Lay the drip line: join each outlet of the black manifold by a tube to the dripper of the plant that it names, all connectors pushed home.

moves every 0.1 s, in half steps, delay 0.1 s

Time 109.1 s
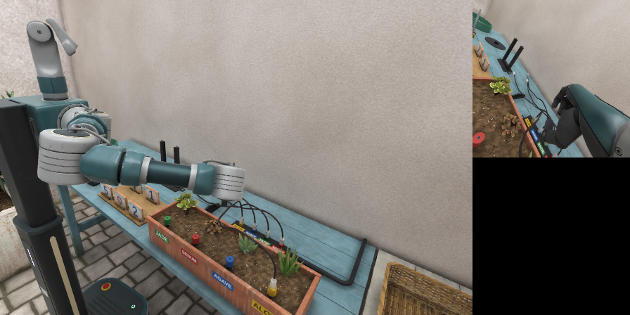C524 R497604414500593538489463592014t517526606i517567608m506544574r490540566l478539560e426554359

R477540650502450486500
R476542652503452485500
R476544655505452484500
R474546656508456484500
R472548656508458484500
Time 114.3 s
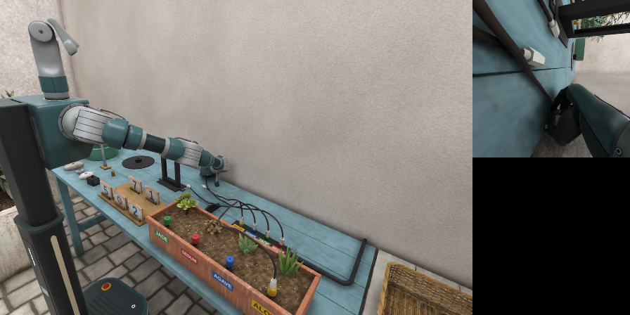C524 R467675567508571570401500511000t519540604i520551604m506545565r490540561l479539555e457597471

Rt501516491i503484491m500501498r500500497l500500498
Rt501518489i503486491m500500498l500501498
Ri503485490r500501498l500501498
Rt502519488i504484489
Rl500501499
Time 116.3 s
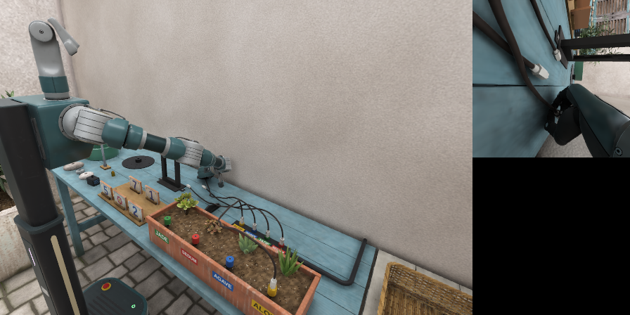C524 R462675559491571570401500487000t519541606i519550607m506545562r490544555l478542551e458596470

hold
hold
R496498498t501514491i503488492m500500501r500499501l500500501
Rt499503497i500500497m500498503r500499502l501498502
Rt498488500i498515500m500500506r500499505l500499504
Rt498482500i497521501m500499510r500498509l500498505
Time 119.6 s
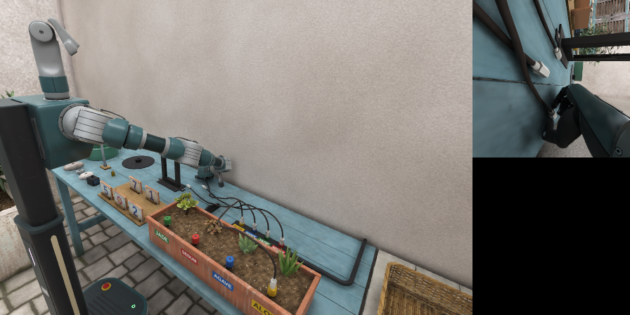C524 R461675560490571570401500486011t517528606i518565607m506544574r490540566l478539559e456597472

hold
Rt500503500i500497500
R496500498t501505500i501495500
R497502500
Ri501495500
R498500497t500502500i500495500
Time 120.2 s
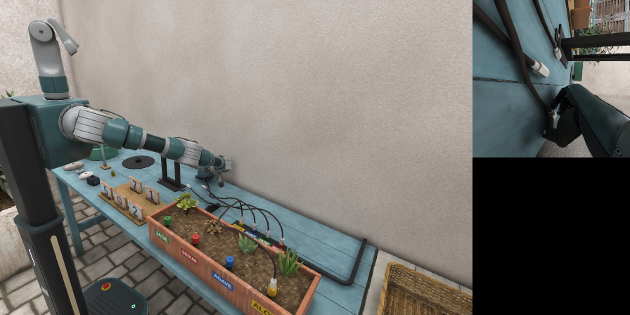C524 R461675560490571570401500486007t518532606i518563608m506544574r490540566l478539559e456597472

R498502497i500495500
Ri500495500
Rt501506497i502493496m500500499r500500499l501500499
Rt502514492i503486491m500500497r500500497l500500497
Rt503521487i505480486l501500497
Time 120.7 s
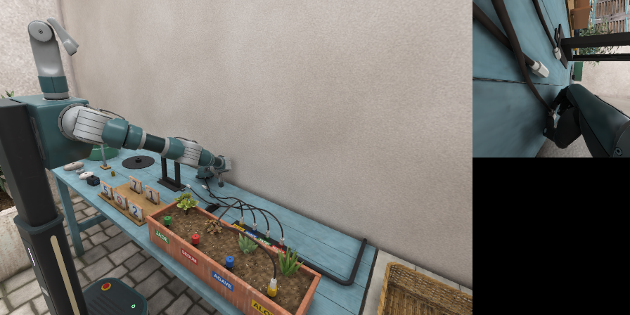C524 R461675560490571570401499486003t518534605i519559608m506544573r490540565l479539558e456597472

Rt502519489m500500497r500500497
Rt502521488i504479486m500500497r500500497l501501498
Rm500500497l500500498
Rm500500497r500500497l500500498
Rm500500497r500500497l500500498
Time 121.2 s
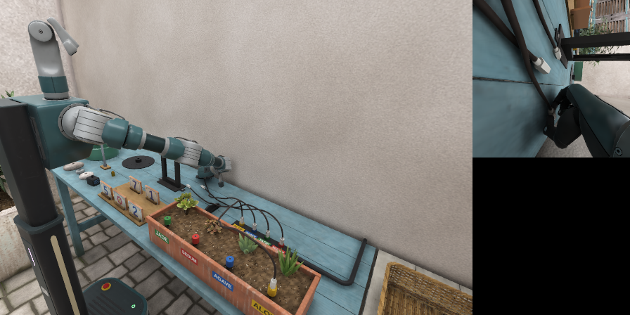C524 R461675560490571570401500486002t518535606i518559608m506544568r490540561l479540555e456597472

hold
Ri505478485m500500497r500501498l500501498
R498498497
R498472494501504502500e521478478
R499440488504508502500m500501498r499501498l500501499
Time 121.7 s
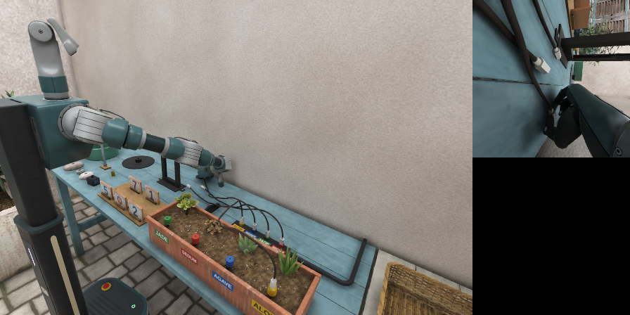C524 R461675560490571570401500486002t518534606i518559609m506544564r491541558l479541552e458595470

R501408469508516504500t502519488i505480485
R502392448511522507500t501517490i504482487l500501499
R509380430513526510500t502519488i505480485r500502499
R512376417514526512500t502521487i505479484
R512380405517526512500
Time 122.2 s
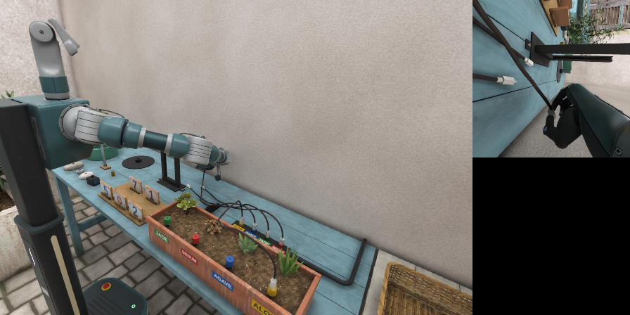C524 R464649549500565576400495504003t518534606i518559609m506545563r490543556l478542551e471579438

R514382398518526514500
R518388393519526515500
R518394390519526515500
R519402387521524517500
R519404384522524518500
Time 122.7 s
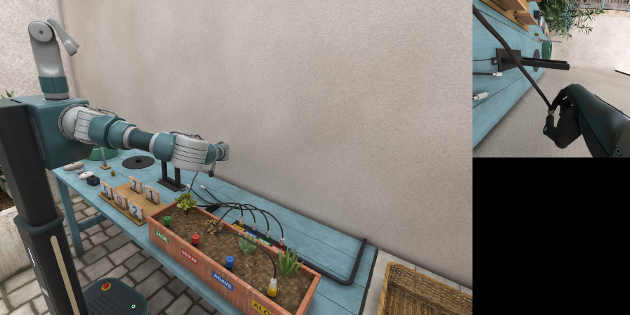C524 R470619522513553584406480526003t518534606i518559609m506545563r490543556l478542551e466566400

R522410382525526519500e436446385
R524414380526526520500e424458389
R524420380528526524500
R523428379531524527500
R524434380532524528500
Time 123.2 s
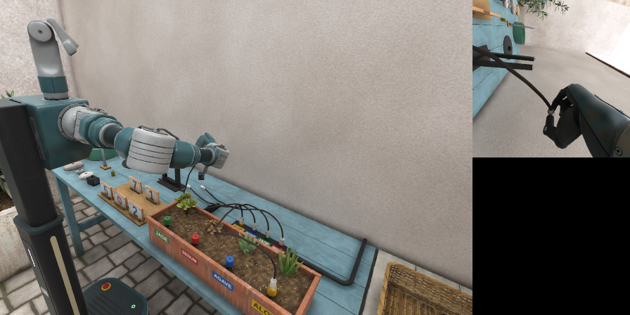C524 R478594488526535590422453541003t518534606i518559609m506545563r490543556l478542551e446555373

R524440380533524530500
R523448383534524531500e420506443
R525454385534522534500e429512454
R524462388535520536500
R524468390535520539500
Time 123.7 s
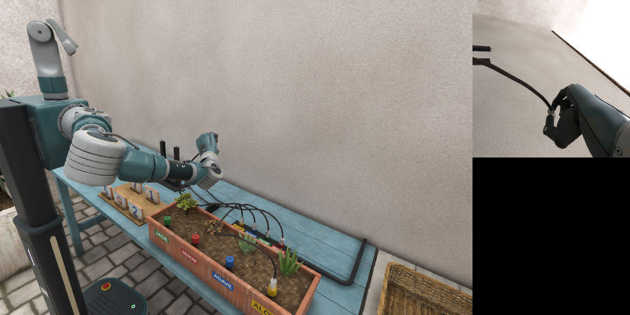C524 R485580457538516591449422535003t518534606i518559609m506545563r490543556l478542551e425555358

R523476396536518540500
R523482399536518543500
R521490403535516546500
R519496407534516547500t502520487i505479483
R520502411532514548500t501518489i504480485e468488492
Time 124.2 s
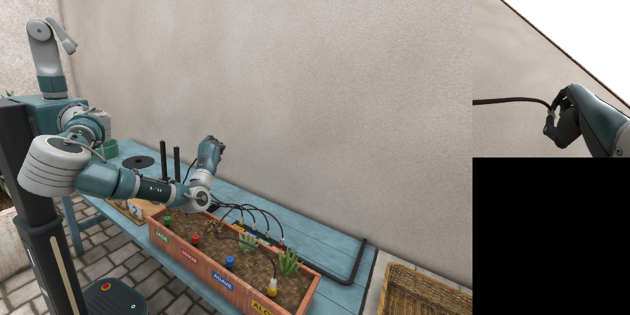C524 R491575433547505588484402514003t518534606i518559609m506545563r490543556l478542551e411557353

R520510414531514550500t501514492i504484488m500501499e488458501
R519516420529514551500t500510494i502487491r500500499l500500499e510432513
R518522425528514552500t500512493i503485489e527426522
R519530430526514553500t501515492i501483488e534428527
R519536433524514554500t503516491i497484488m500499501l500500501e535438529
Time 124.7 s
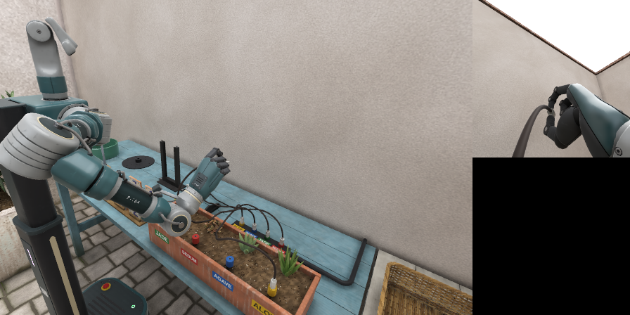C524 R496579410556506583529405487002t515535605i523558608m506546562r490543555l478542550e413541356

R517544437523512556500t505519489i502480485r500500501e535448529
R515550441521512557500t505520488i503479484e526464523
R514558443518514557500e515476516
R512564447516514556500t505521487
R512574453514512557500
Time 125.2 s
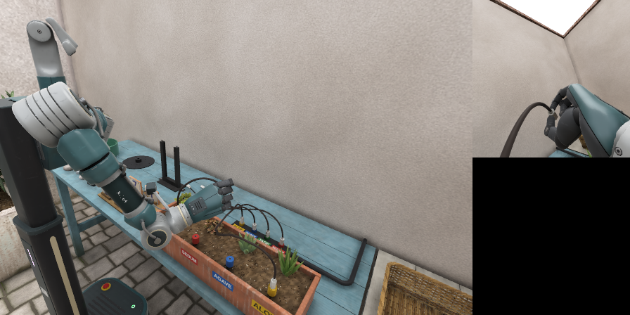C524 R501592393559519578567435465003t516534606i519558608m506545563r490543556l478542551e417531361

R512580460512512559500
R511588466508514559500
R511592471505514559500
R508592478503512556500
R506588485502512552500t503523485i504478484
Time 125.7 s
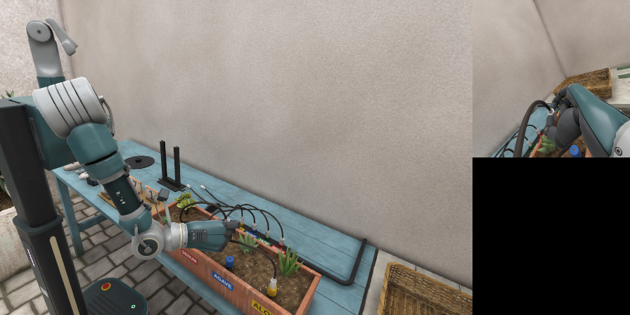C524 R504615382552541575585480452003t517534606i519558608m506545563r490543556l478542551e426530366

R504572492500510546500
R503556498500508536500
R501532502499506521500
Rt503521487i504480486
R498500504t503517491i503483490m500501499r499501499l500500499
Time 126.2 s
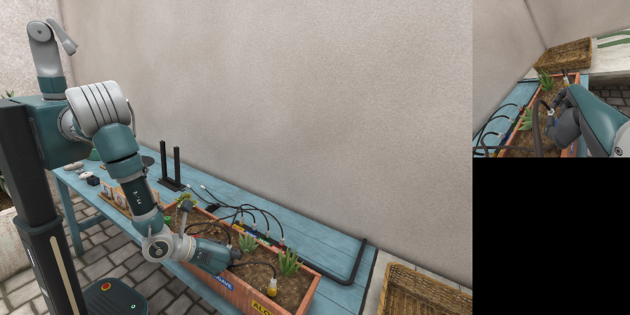C524 R505631380542555572584507446003t517534607i519558609m506545563r490543556l478542551e432530370

Rt502512494i502487493
Ri502488493
Rl501500500
hold
R501500507
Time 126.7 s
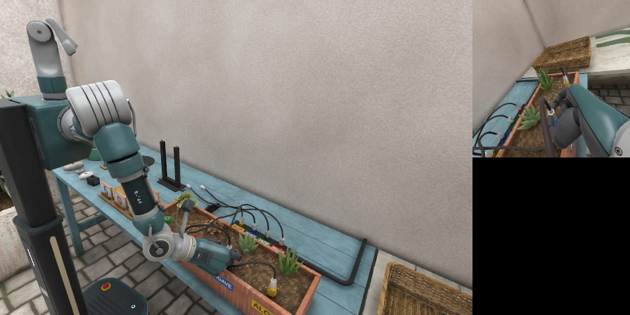C524 R505631380542556572584506446003t517534607i518558609m506546562r489544555l478542550e432530370

hold
hold
R500498503
hold
hold
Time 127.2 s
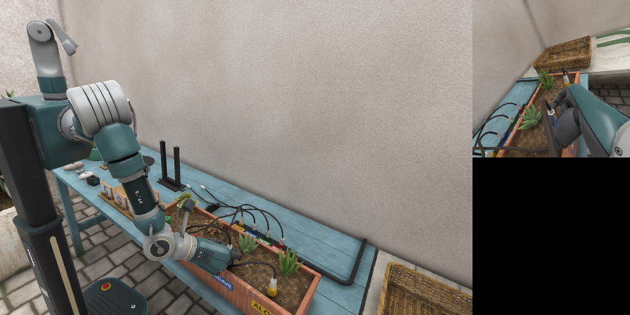C524 R505631381542556572584506446003t517534607i518558609m506546562r489544555l478542550e433530370

hold
hold
hold
hold
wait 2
R499502506490500500500
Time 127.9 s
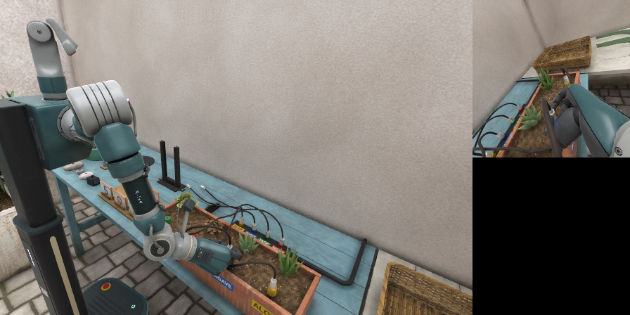C524 R505631381542556572584506446003t517534607i518558609m506546562r489544555l478542550e433530370

R502506509481500502500t501511495i502489494m500499501r500499501
R502512509477500503500
R503516508478500502500t501510495
R502512506
R501504504496498501500i502490494
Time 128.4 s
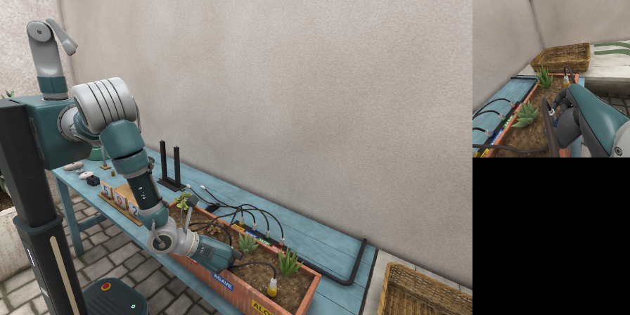C524 R506635381542567562583499445003t517534607i518558609m506545563r490543556l478542550e435529372

hold
hold
hold
hold
hold
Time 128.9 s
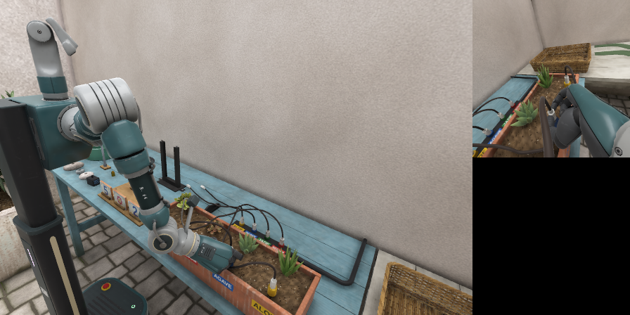C524 R506635381541567562584499446003t517534607i518558609m506545563r490543556l478542550e435529372

R500504503
R500510503
R500512503
R498510504
hold
Rt501512494i502488493
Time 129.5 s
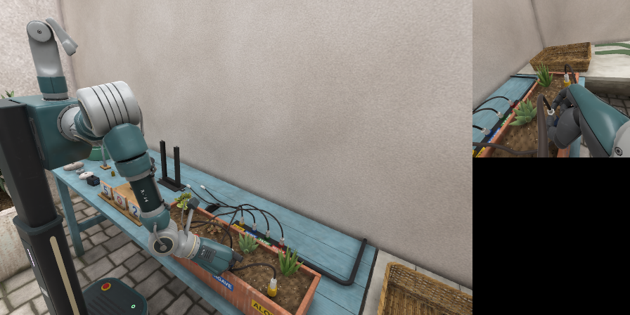C524 R506636381541567562584498446003t518534607i518558609m506545563r490543556l478542550e436531372

Rt502514493i503486492
Rt501515492i503485491
Rt502517491i504483490
Rt502521487i504480486l500500501
R498506504t504527481i506475480
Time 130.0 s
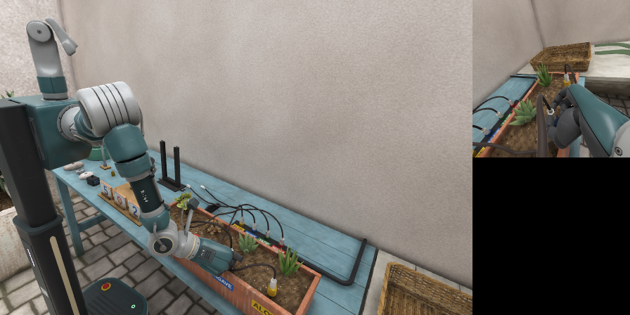C524 R506637381541567562584498446003t518534607i518558609m506545563r490543556l478542551e436531372

R496510505t504528480
R495514506i506474479
R491518507
R487520510
R484524512
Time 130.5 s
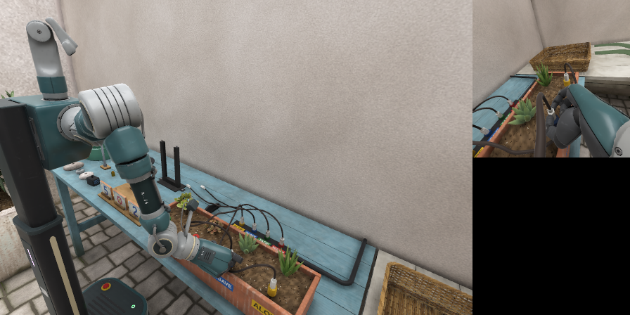C524 R505638381542567562584498445002t519535606i518560609m506545563r490543556l478542551e437533372

R484524515
R481526515500500503500
R481526515t502523484i507469477
R481528515
R484524512t501519487i507466476
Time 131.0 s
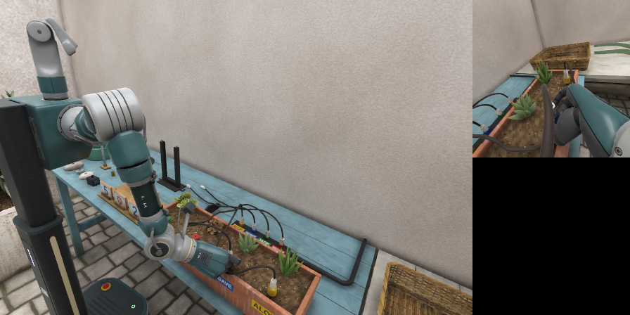C524 R503641382543566561584496445000t521542603i518565610m506545563r489543556l478542551e438535372

hold
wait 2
R487518510
R489518509
R492522509
R492526509
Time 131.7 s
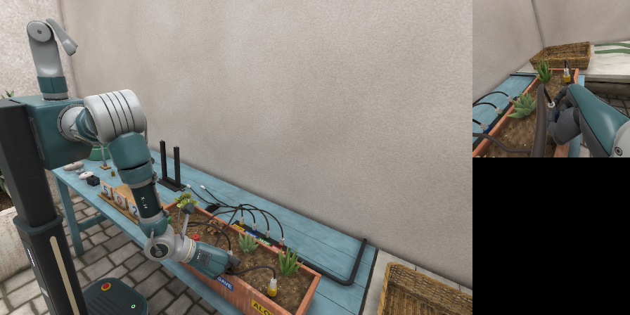C524 R503641383543567561584496445000t521542602i518566609m506545563r489543556l478542551e439535372

hold
hold
hold
R493524508
R495526506
R495528506
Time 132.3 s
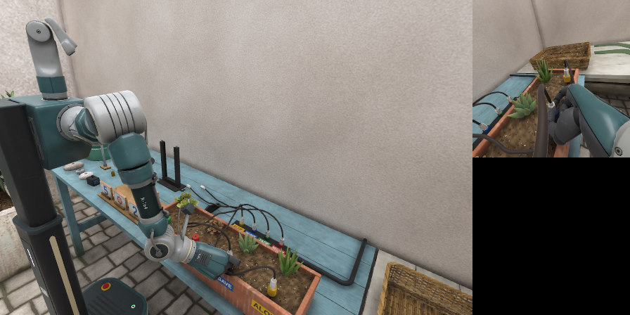C524 R504642382543566561584496445000t521542603i518565608m506545563r489543556l478542551e439536372

R495532506i506467480
hold
hold
R496514505i505470483
R498500504t499513492i503474487m500500503r500499502l501499501
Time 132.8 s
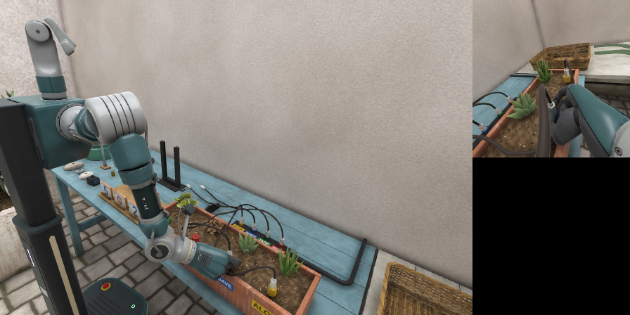C524 R504642382544566561584495445000t521541603i519564607m506545563r489543556l478542551e439536372

R498500504t498500499i501488496m500499506r501497504l501498505
R496498505t497491503i499501499m500499510r500498508l501498507
R496486505t497490503i499504499m500499508r500499507l500499504
R498470504t498489504i499504500m500500505r500500506l500500502
R501460502t499495500i499503500m500500502r500500504l500500502
